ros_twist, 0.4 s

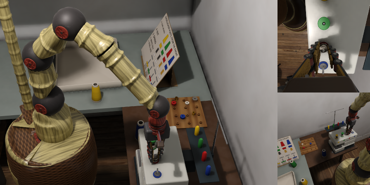R 343 -340 250, 0 1 -100, 95 -30 -1, 21. Base. Camera -168 -1185 1521, 33 65 -69, 89 -46 0

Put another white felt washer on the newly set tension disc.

twist: {linear: {x: 0.001, y: 0.002, z: -0.009}, angular: {x: 0.00, y: 0.00, z: 0.00}}
gripper: {position: 0.028}
cmd_vel: {linear: {x: 0.000, y: 0.000}, angular: {z: 0.000}}
